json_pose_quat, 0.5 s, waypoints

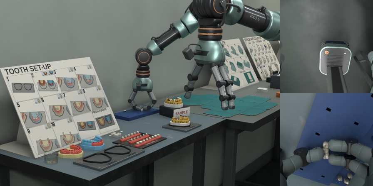R 243 -614 836, 0 0 -100, 71 -70 0, 4, tips 0 -11 129, 12 10 130, -12 10 131. L 572 144 1060, 0 0 -100, 0 -100 0, 126, tips 0 75 145, 12 -74 147, -12 -74 147. Base. Camera 1363 995 1293, -56 -81 -19, -83 56 2
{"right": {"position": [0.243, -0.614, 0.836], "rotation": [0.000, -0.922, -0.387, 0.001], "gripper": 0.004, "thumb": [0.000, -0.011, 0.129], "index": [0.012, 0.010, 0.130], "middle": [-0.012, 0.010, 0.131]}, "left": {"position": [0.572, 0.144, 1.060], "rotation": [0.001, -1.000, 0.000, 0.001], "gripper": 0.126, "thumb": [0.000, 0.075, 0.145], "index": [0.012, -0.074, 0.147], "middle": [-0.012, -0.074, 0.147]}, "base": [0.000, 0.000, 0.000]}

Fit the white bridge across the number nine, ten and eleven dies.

{"right": {"position": [0.241, -0.608, 0.861], "rotation": [-0.003, -0.919, -0.395, 0.000], "gripper": 0.000, "thumb": [0.000, -0.006, 0.126], "index": [0.012, 0.006, 0.128], "middle": [-0.012, 0.006, 0.128]}, "left": {"position": [0.572, 0.144, 1.061], "rotation": [0.000, -1.000, 0.000, 0.001]}}
